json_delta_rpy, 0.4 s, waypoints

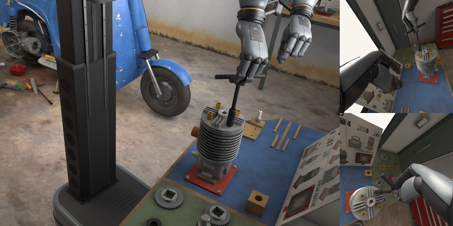R 563 -32 369, -24 -6 -97, 81 -56 -17, 0, tips 17 38 123, 24 51 124, 6 54 124, -13 56 120. L 552 239 344, -11 -28 -95, -68 72 -13, 8, tips 17 -30 123, 25 -63 125, 6 -44 75, -13 -40 66. Base. Camera 910 -750 755, -52 66 -55, 75 66 9

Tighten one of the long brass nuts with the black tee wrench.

{"right": {"position": {"x": 0.0, "y": -0.5, "z": 0.9}, "rotation": {"roll": -0.4, "pitch": 0.3, "yaw": -15.2}, "thumb": {"thumb_x": -0.5, "thumb_y": 26.0, "thumb_z": -12.0}, "index": {"index_x": -1.0, "index_y": -10.3, "index_z": -4.1}, "middle": {"middle_x": 0.0, "middle_y": -13.2, "middle_z": -7.9}, "ring": {"ring_x": 0.0, "ring_y": -4.5, "ring_z": -1.7}}, "left": {"position": {"x": -0.4, "y": 0.0, "z": -0.3}, "grip": 0.09, "thumb": {"thumb_x": 0.3, "thumb_y": 0.0, "thumb_z": 0.2}, "index": {"index_x": 0.1, "index_y": -0.7, "index_z": 0.2}, "middle": {"middle_x": 0.0, "middle_y": 0.0, "middle_z": 0.1}, "ring": {"ring_x": -0.3, "ring_y": 0.4, "ring_z": -0.4}}, "base": {"forward": 0.4, "left": 0.0, "turn_left": 0.0}}
